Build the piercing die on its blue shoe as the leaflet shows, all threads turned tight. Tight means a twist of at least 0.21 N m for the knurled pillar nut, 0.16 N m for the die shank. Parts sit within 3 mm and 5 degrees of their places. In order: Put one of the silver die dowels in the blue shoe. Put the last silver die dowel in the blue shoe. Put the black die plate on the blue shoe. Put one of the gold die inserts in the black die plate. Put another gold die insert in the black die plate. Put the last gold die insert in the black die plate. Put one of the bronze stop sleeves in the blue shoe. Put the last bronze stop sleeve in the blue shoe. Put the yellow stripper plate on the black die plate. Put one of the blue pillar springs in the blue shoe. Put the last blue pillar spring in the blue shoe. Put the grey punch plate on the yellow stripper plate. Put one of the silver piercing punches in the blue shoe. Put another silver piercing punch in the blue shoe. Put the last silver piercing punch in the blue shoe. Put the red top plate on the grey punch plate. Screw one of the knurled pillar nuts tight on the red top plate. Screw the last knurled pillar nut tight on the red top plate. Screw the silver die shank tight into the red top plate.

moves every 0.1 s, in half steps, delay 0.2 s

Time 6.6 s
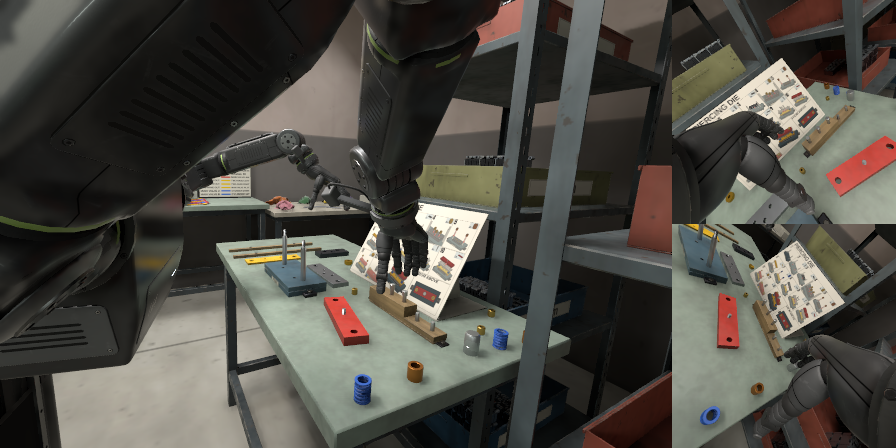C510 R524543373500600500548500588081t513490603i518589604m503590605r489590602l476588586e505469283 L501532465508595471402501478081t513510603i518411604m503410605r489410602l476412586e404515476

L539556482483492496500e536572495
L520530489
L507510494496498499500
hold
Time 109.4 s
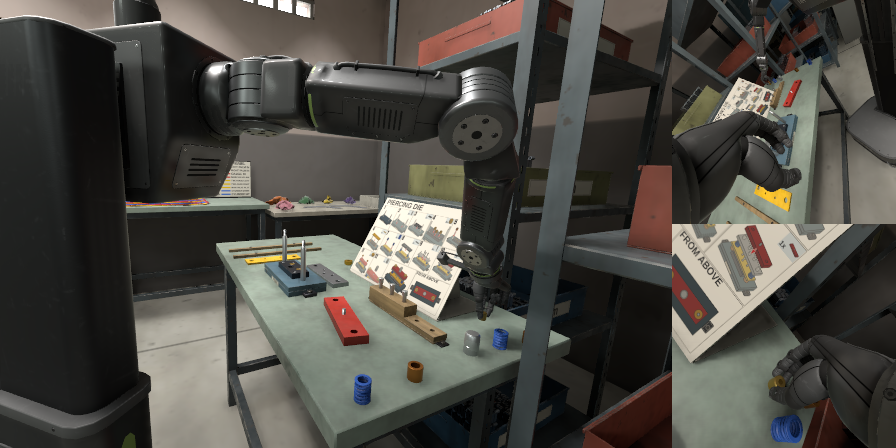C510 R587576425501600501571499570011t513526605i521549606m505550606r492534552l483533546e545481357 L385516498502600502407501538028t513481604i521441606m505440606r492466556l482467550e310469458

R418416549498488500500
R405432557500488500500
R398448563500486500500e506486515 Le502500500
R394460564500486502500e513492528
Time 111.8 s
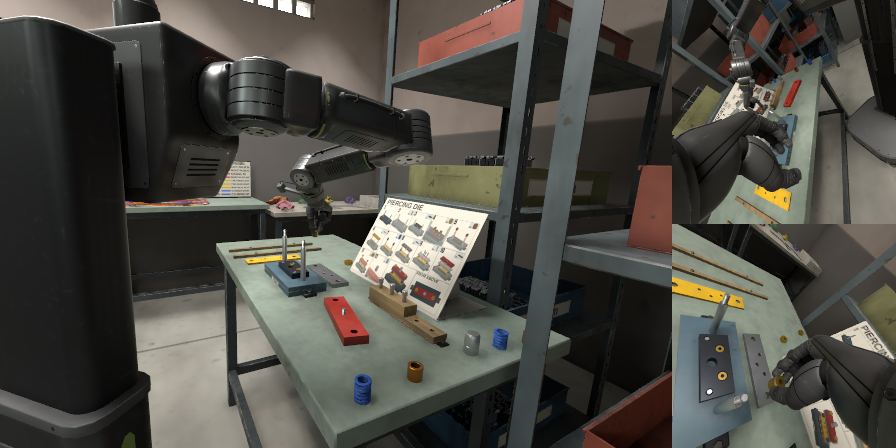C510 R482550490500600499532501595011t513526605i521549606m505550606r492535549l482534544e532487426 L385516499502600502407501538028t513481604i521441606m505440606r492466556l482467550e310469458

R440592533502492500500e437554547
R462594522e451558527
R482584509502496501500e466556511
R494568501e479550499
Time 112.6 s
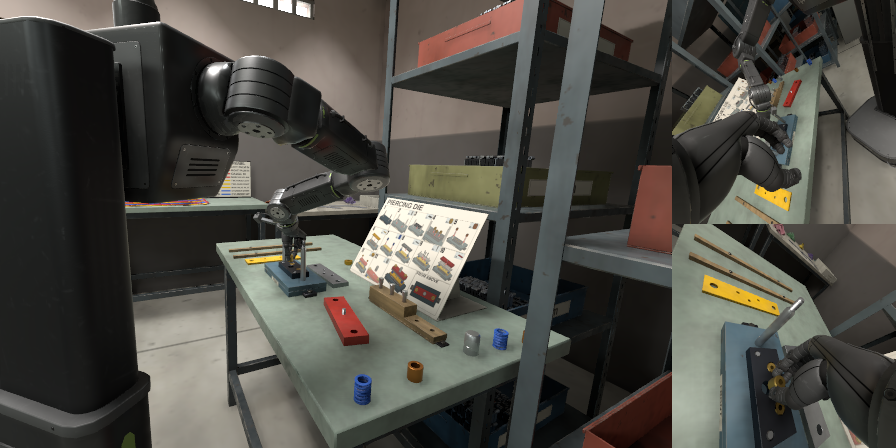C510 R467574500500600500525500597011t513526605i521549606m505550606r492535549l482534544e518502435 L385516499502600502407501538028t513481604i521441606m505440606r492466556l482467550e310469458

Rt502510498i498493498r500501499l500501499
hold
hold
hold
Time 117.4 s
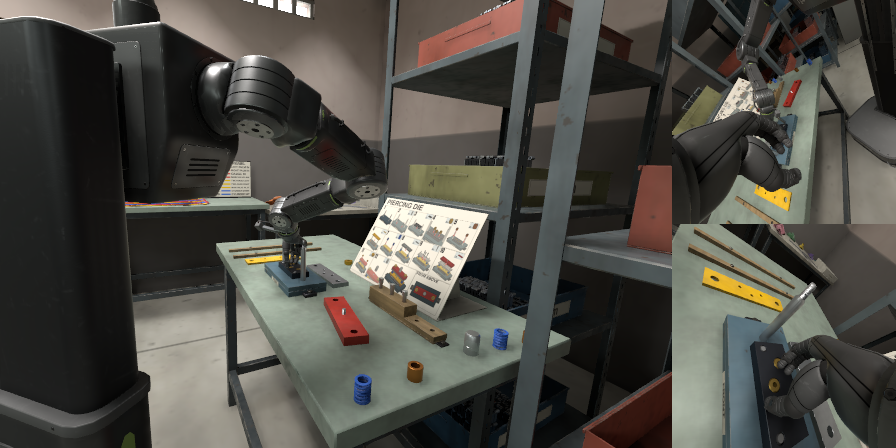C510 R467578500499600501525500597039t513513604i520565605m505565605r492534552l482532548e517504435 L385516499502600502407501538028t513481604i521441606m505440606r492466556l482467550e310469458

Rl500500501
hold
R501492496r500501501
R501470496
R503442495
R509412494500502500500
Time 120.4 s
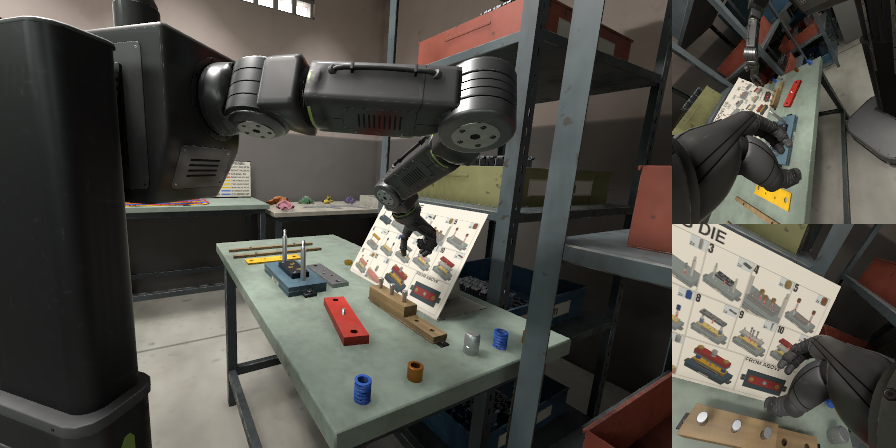C510 R556554446494595529598501519039t513513605i520565605m505565605r492534556l482533550e546479360 L385516498502600502407501538028t513481604i521441606m505440606r492466556l482467550e310469458

R604542431510540500500
R603542433510540500500
R605544433510542498500
R603544433510542498500
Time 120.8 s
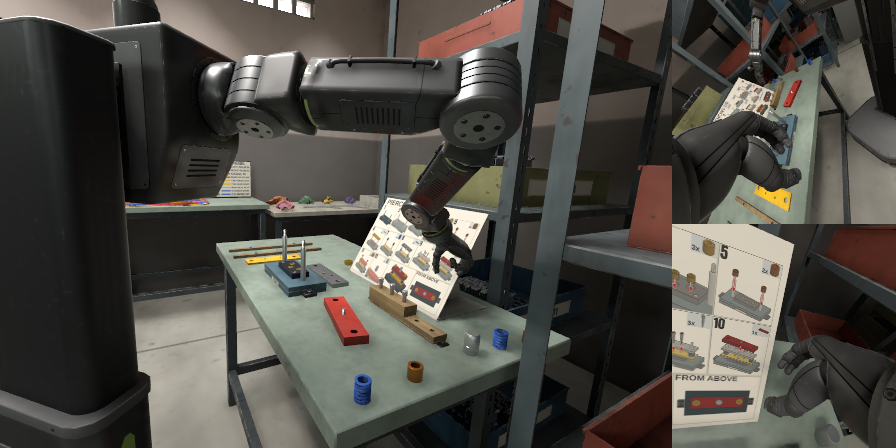C510 R575562435501593536600501495039t513513605i520565605m505565605r492534556l482533550e545479357 L385516499502600502407501538028t513481604i521441606m505440606r492466556l482467550e310469458

R603544433509542496500
R603542433509542496500
R599540436509540496500
R589536443509536496500
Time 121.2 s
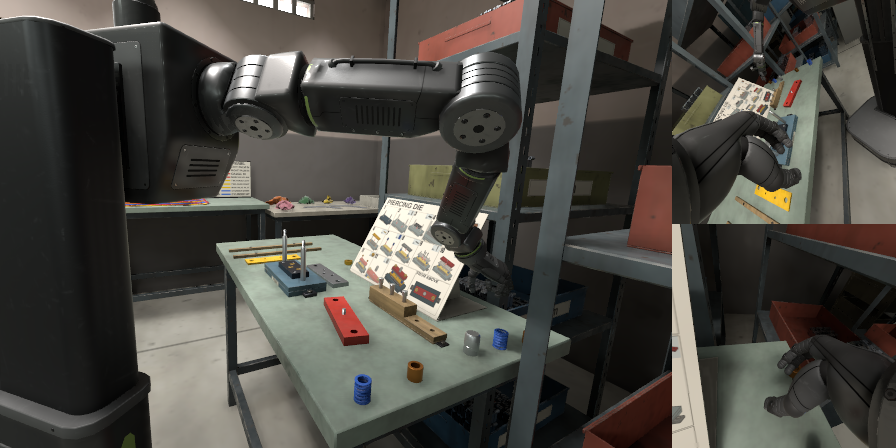C510 R593569423511591540596501471039t513513605i520565605m505565605r492534556l482533550e545481360 L385516499502600502407501538028t513481604i521441606m505440606r492466556l482467550e310469458

R571536453507528494500
R546538470503520495500e506522542
R523534486
R509520496
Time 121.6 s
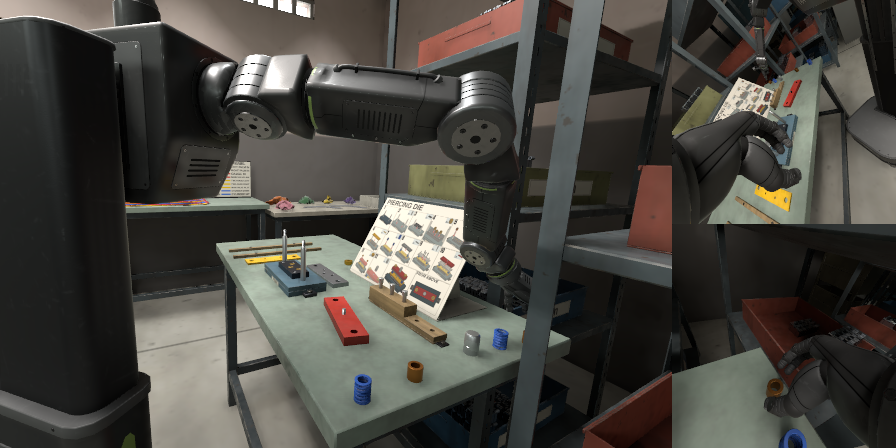C510 R608576414521589541588501453039t513513605i520565605m505565605r492534556l482533550e546485366 L385516498502600502407501538028t513481604i521441606m505440606r492466556l482467550e310469458

hold
hold
hold
hold
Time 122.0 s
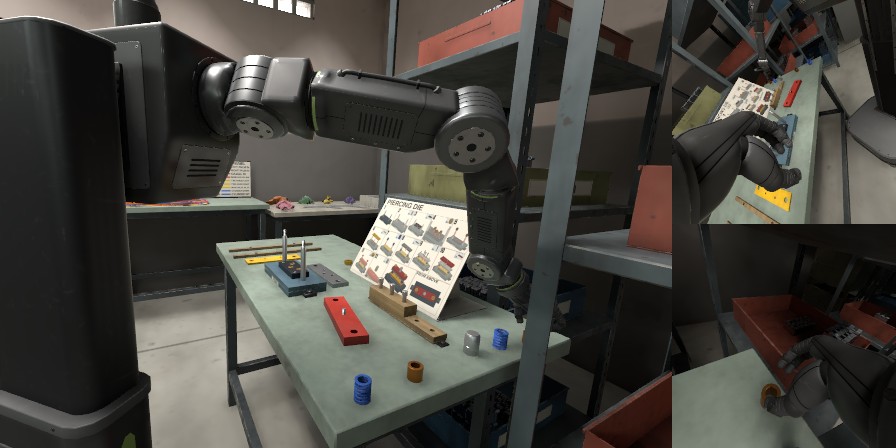C510 R610580413523588541587500450039t513513605i520565605m505565605r492534556l482533550e547486369 L385516499502600502407501538028t513481604i521441606m505440606r492466556l482467550e310469458

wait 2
R496498501
hold
R496498499
hold
R498498499
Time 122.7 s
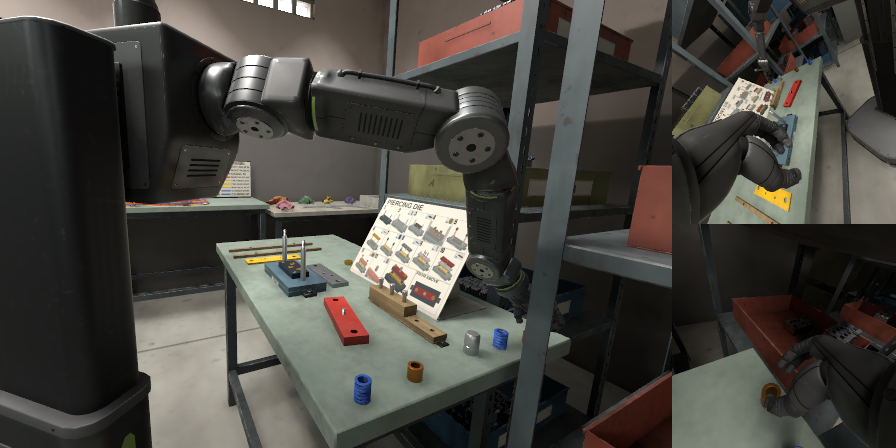C510 R610580413523588540587500450039t513513605i520565605m505565605r492534556l482533550e547486369 L385516498502600502407501538028t513481604i521441606m505440606r492466556l482467550e310469458

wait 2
R499510504
R500522508502500500500
R500532508
R498536507
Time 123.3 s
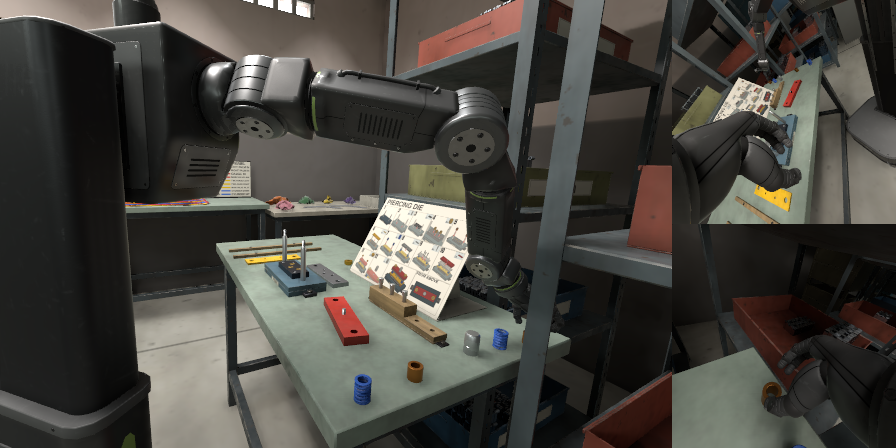C510 R610581414524588541587500450039t513513605i520565605m505565605r492534556l482533550e547487370 L385516498502600502407501538028t513481604i521441606m505440606r492466556l482467550e310469458

R499534504
R498528500
R498516499
hold
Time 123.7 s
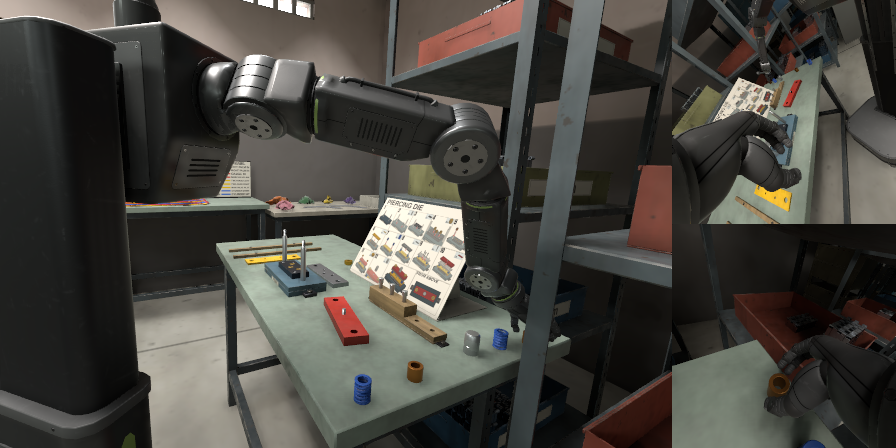C510 R610587415524588541587500450039t513513605i520565605m505565605r492534556l482533550e547491375 L385516499502600502407501538028t513481604i521441606m505440606r492466556l482467550e310469458

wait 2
Rt500506500i500495500m500496500
hold
Rm500496500
Rt500505499i500496500m500496500
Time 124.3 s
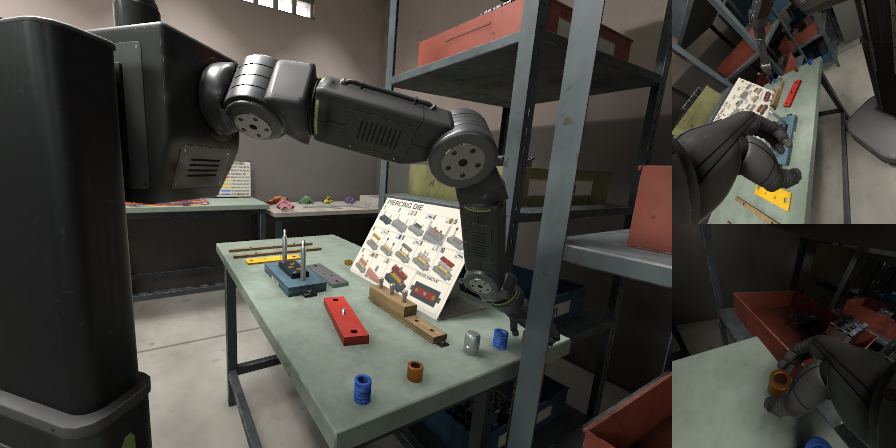C510 R610588415524588541587500450035t513515605i520563605m505563605r492534556l482533550e546492375 L385516498502600502407501538028t513481604i521441606m505440606r492466556l482467550e310469458

Rt500505499i500496500m500496500
Rt500504500i500496500m500496500
Rt500501500i500496500m500496500
Ri500499500m500499500
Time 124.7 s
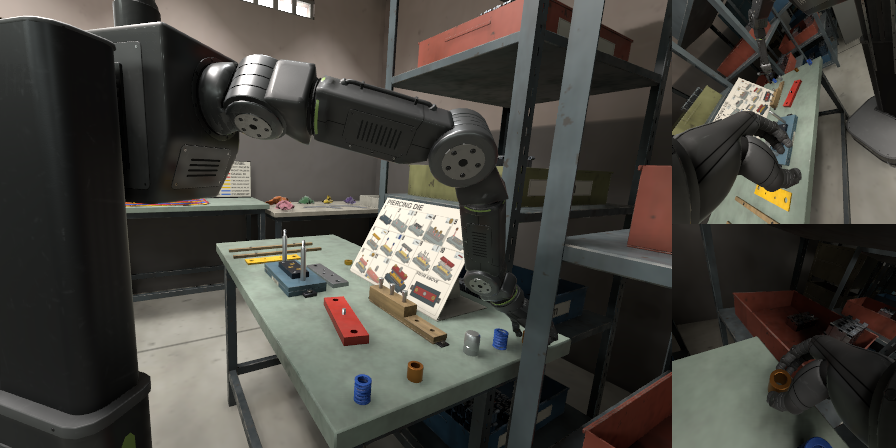C510 R610588415524588541587500450025t513521604i520558605m505559605r492534556l482533550e546492375 L385516498502600502407501538028t513481604i521441606m505440606r492466556l482467550e310469458

Rt500506498i500498499m500498499r500500499l501500499
Rt501511498i499497499m500497499r500500497l501500498
R500492498
R500476498t501510498i499495499m500495499l501500498
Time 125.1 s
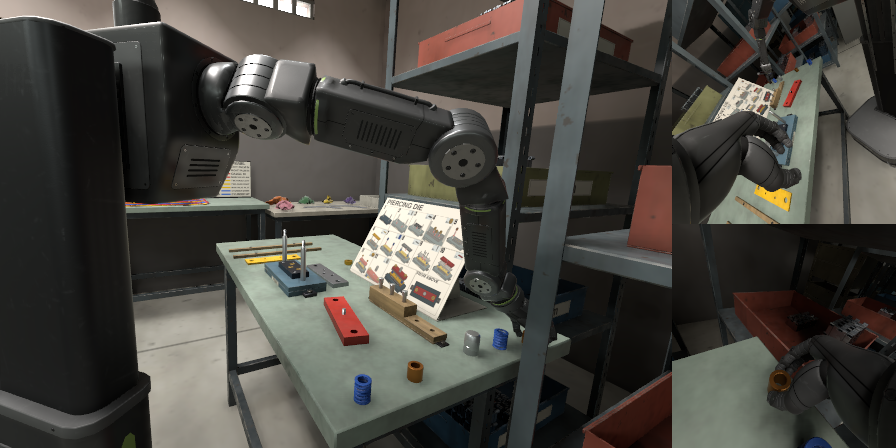C510 R610588415524588541587500450023t513522604i520557605m505558605r492534555l482533549e546492375 L385516499502600502407501538028t513481604i521441606m505440606r492466556l482467550e310469458

R494452501i500494499m500494498r500500498l501500498
R487428505500498500500t501507498r500500498
R468414512500494500500t500506498i500496499m499495498r500500498l500500498
R442414525500486502500t501508498i499496499r500500498l500500498
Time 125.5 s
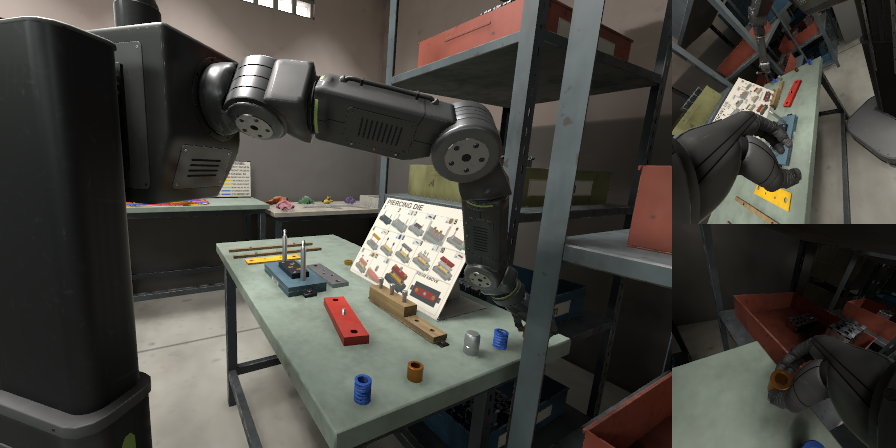C510 R610582415524588541587500450022t513522604i520556605m506558605r492534552l483533547e547488371 L385516499502600502407501538028t513481604i521441606m505440606r492466556l482467550e310469458

R416430535500480500500t501510498r500500498
R398450546500476500500t501511498i499496499r500500498l500501498
R387466551502474500500r499501498
R384476554502474501500m500495499
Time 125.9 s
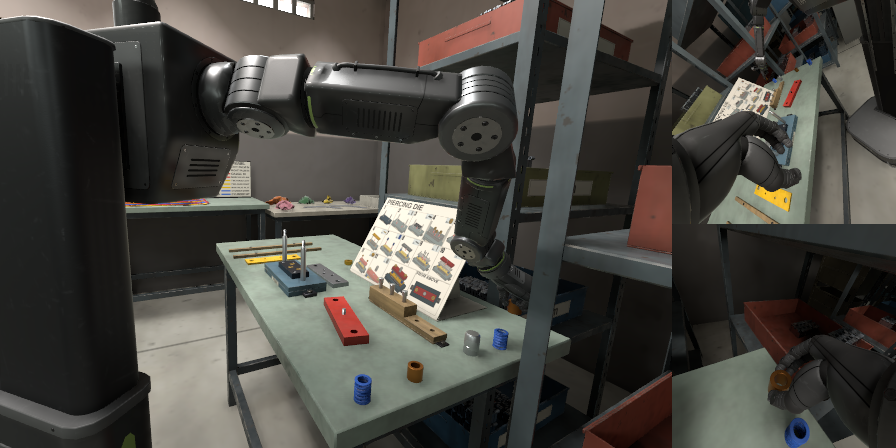C510 R598570420520588542591500458022t513522604i520556605m505557605r492534550l483533545e546481361 L385516498502600502407501538028t513481604i521441606m505440606r492466556l482467550e310469458

R382480554500474502500i500495499l500501499
R382480554500474502500
R381480552500472500500r500501499l500501499
R381480552502472500500
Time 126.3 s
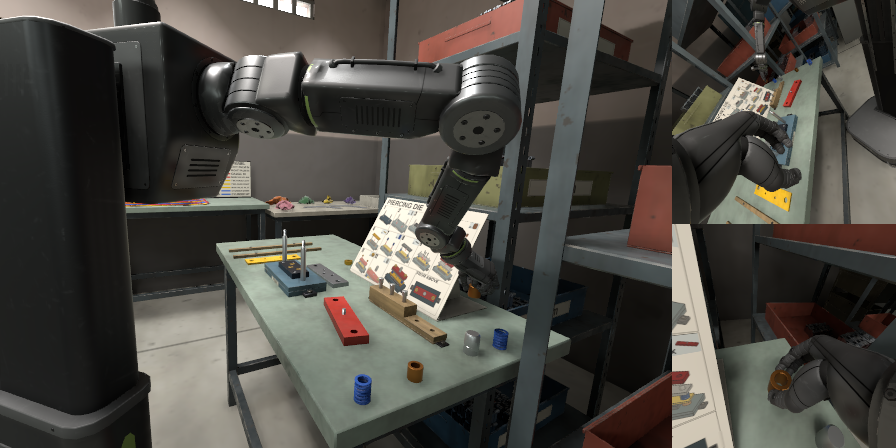C510 R578566430513588545596500472022t513522604i520557605m505557605r491534548l482534543e545480359 L385516499502600502407501538028t513481604i521441606m505440606r492466556l482467550e310469458

R384480554502472500500
R384480554500474502500
R383482552500474502500
R384480554500474502500
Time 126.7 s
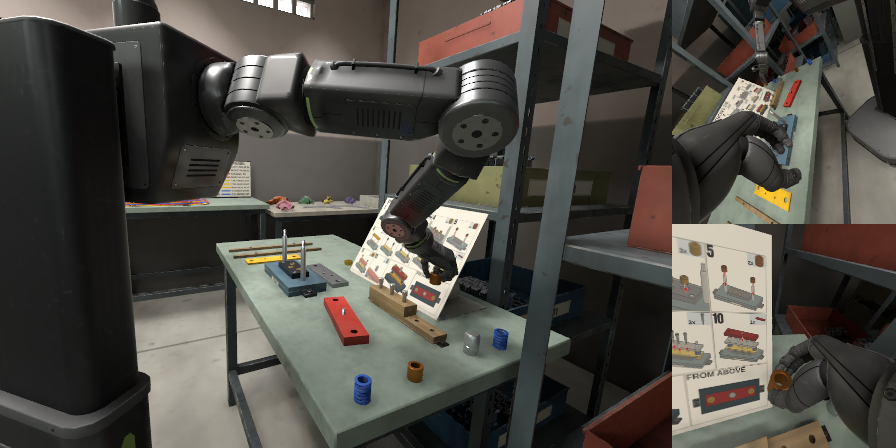C510 R558563440506588547599500488022t513522604i520556605m505557605r492535547l482535543e546481362 L385516499502600502407501538028t513481604i521441606m505440606r492466556l482467550e310469458

R384480556500472500500
R386480557500472500500
R390480563500472500500e504522573
R393478566500474502500
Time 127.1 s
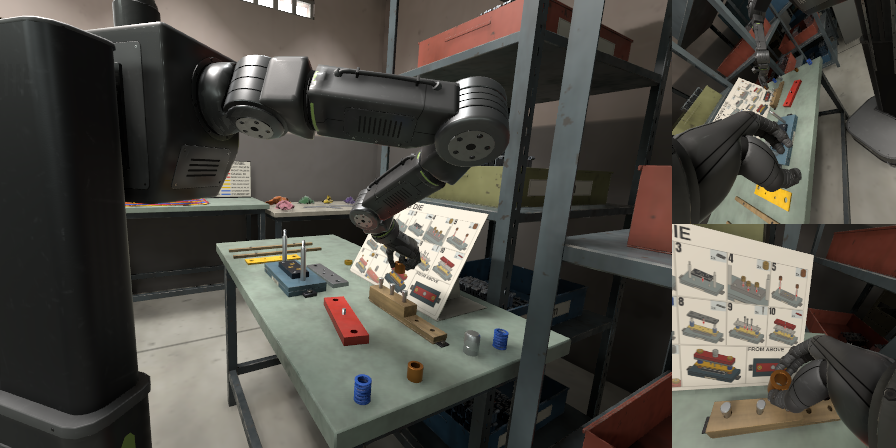C510 R538560449498588547600500504022t513522604i520556605m505557605r492535547l482535543e547485370 L385516499502600502407501538028t513481604i521441606m505440606r492466556l482467550e310469458

R394478572500474502500
R397480575500474500500
R400478579502472500500e486514602
R403478582502474500500e481500612
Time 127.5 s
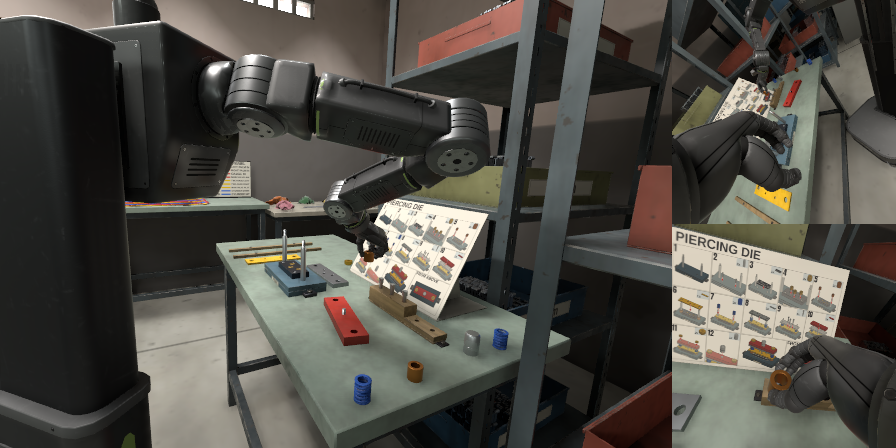C510 R520556462491588546598500519022t513522604i520556605m505557605r492535547l482535543e547490385 L385516499502600502407501538028t513481604i521441606m505440606r492466556l482467550e310469458

R405478583500474500500e475492614
R408478585500474500500e467492609
R408478587500474502500e463496600
R408478587500474502500e458496595
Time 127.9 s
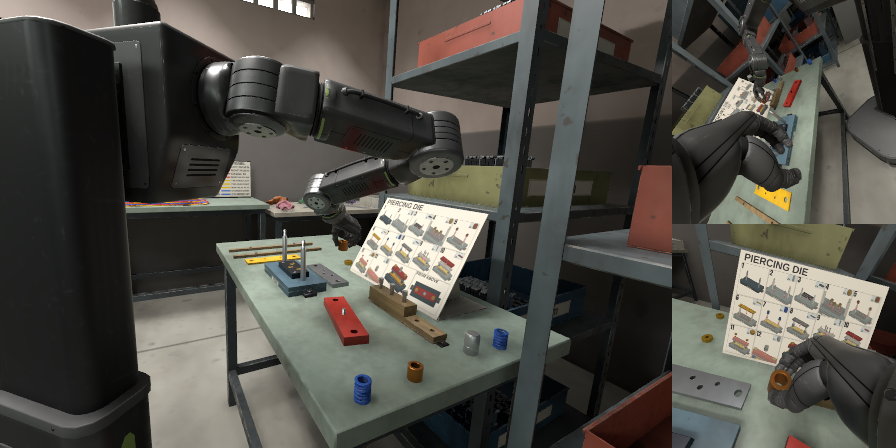C510 R503553477484588544594500534022t513522604i520556605m505557605r492535547l482535543e543490404 L385516499502600502407501538028t513481604i521441606m505440606r492466556l482467550e310469458

R408478587500472502500e452498590
R408476587502472500500e448496587
R408478585502474500500e444498582
R408478585500474500500e439496579
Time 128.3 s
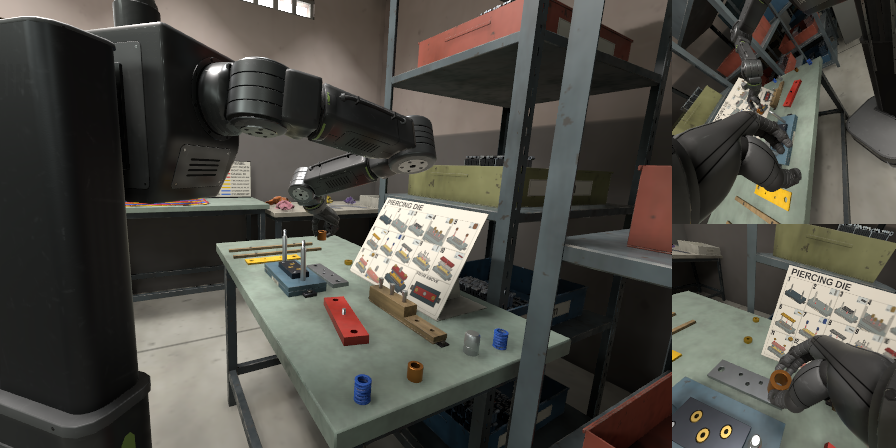C510 R487550492477588541587500549022t513522604i520556605m505557605r492535547l482535543e535489420 L385516499502600502407501538028t513481604i521441606m505440606r492466556l482467550e310469458

R410478586500474502500e438494573
R410478586500474502500e433494570
R415480581502476501500e434492564
R423482573502478500500
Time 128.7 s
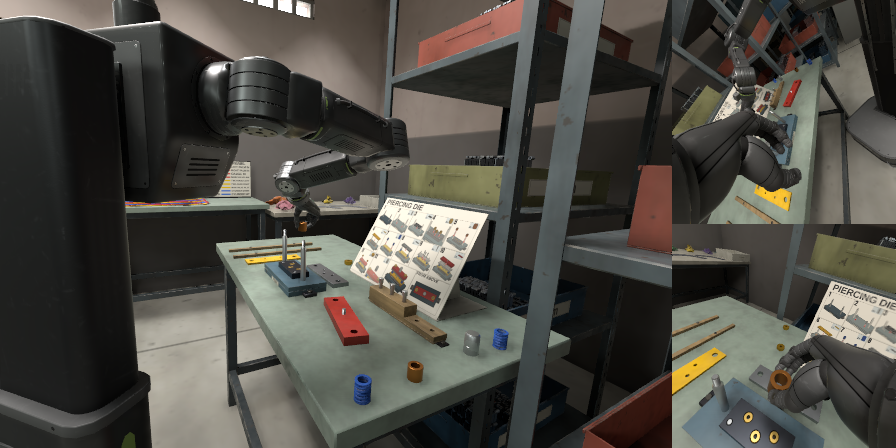C510 R471546508471589536579501562022t513522604i520556605m505557605r492535547l482535543e525488434 L385516499502600502407501538028t513481604i521441606m505440606r492466556l482467550e310469458

R442494556502482500500
R463512534
R483520515500494502500
R497516503
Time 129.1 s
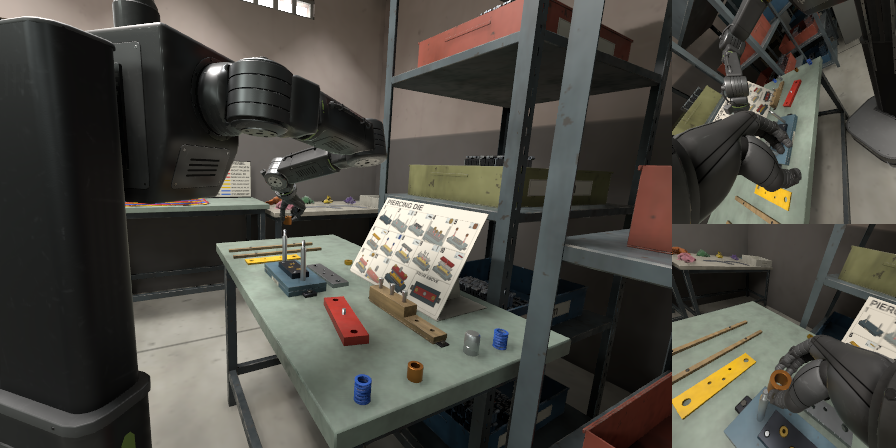C510 R460545519467589533572500570022t513522604i520556605m505557605r492535547l482535543e515488442 L385516499502600502407501538028t513481604i521441606m505440606r492466556l482467550e310469458

R502506500
R501502498502500500500
hold
hold
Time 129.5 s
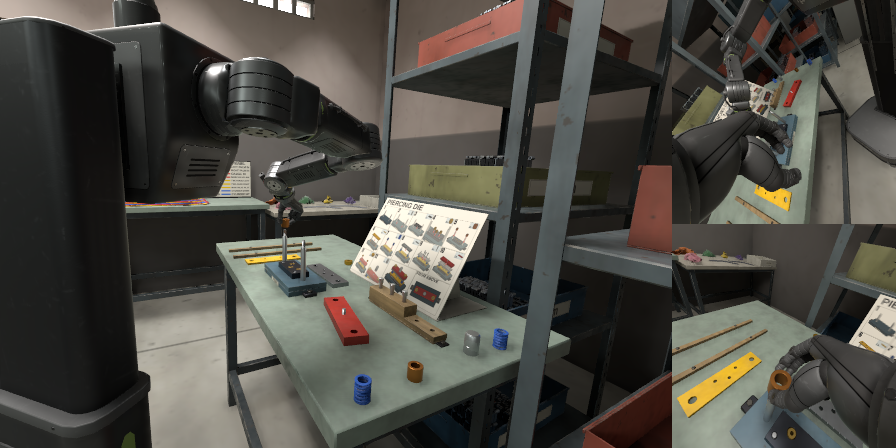C510 R459547519467588533571501571022t513522604i520556605m505557605r492535547l482535543e514489442 L385516499502600502407501538028t513481604i521441606m505440606r492466556l482467550e310469458

R500504498497500497500
R500510500496500493500
R500518500
R500522498
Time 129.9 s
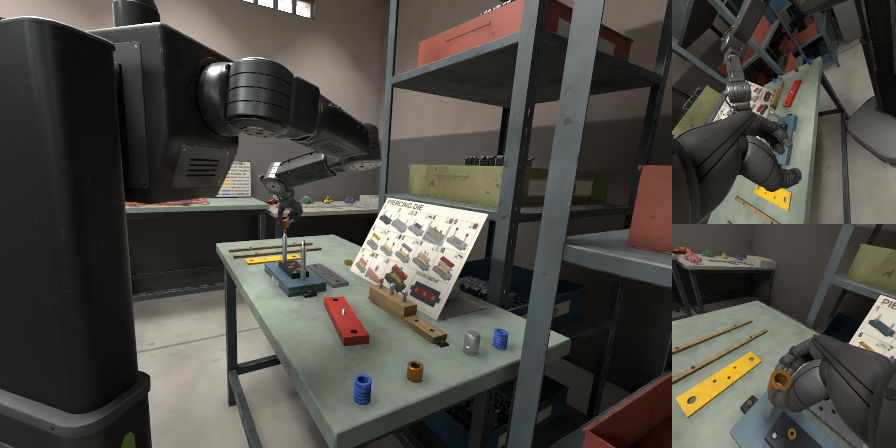C510 R459548520468589532571500571022t513522604i520556605m505557605r492535547l482535543e513490443 L385516499502600502407501538028t513481604i521441606m505440606r492466556l482467550e310469458

R500524498
R501524498500500500500
R501524498
R503524495
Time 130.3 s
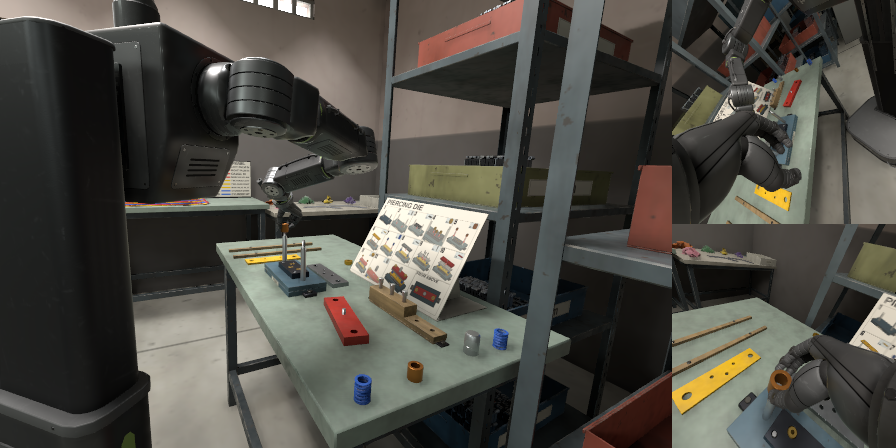C510 R459553520470590531571499571022t513522604i520556605m505557605r492535547l482535543e512492443 L385516499502600502407501538028t513481604i521441606m505440606r492466556l482467550e310469458

R501524496e492510502
R501526498e492508502
R501530498
R501534498t502510498i498495499m501494498r500501499
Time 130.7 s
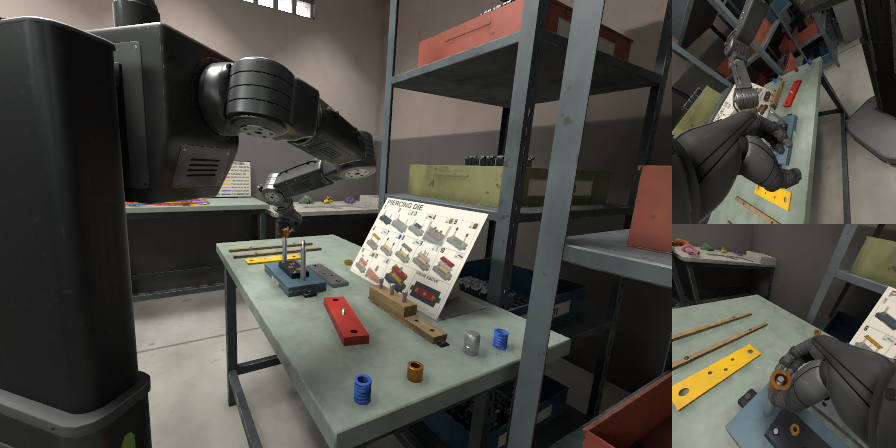C510 R459557520470590531571499571022t513522604i520556605m505557605r492535547l482535543e511494443 L385516499502600502407501538028t513481604i521441606m505440606r492466556l482467550e310469458

R501542496
R501548498
R501552496
R501554498
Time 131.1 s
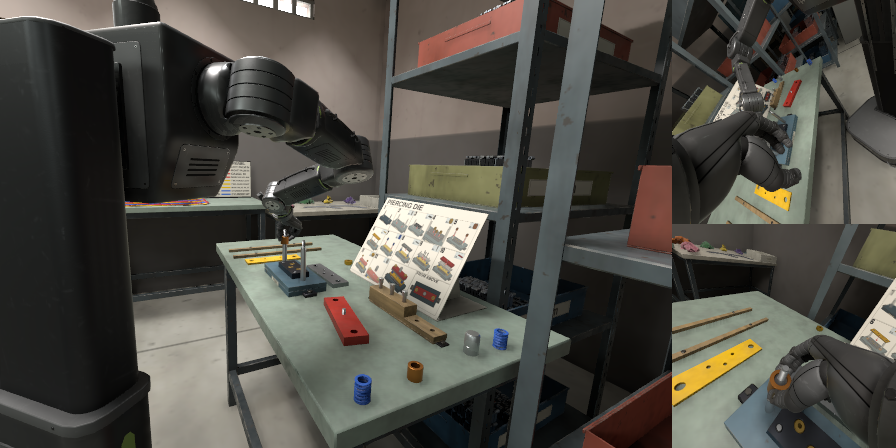C510 R459565520470590531571499571022t513522605i519557605m506557605r492536547l482535543e509498443 L385516499502600502407501538028t513481604i521441606m505440606r492466556l482467550e310469458

R501554496e480528501
R501554496
R501548498
R501540498
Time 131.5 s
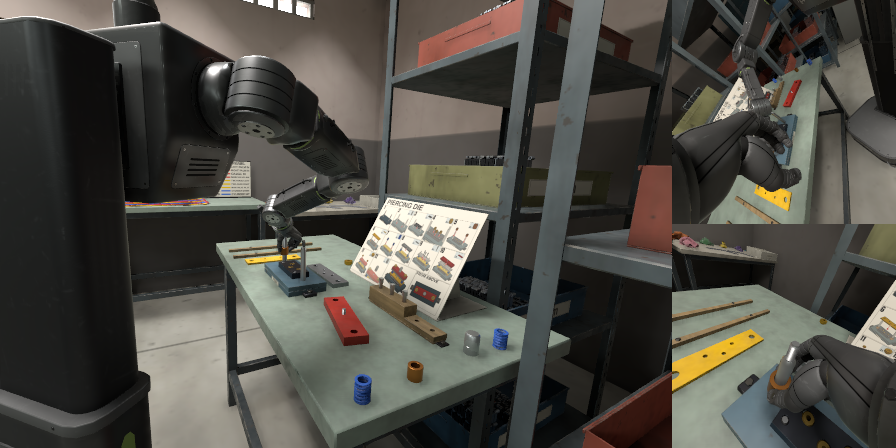C510 R459574520470590531571499571022t513522605i519557605m506557605r492536547l482535543e506503443 L385516499502600502407501538028t513481604i521441606m505440606r492466556l482467550e310469458

R501530498
R501520496t500510497i500495499
hold
R501502498t500509498i500496499m499495498
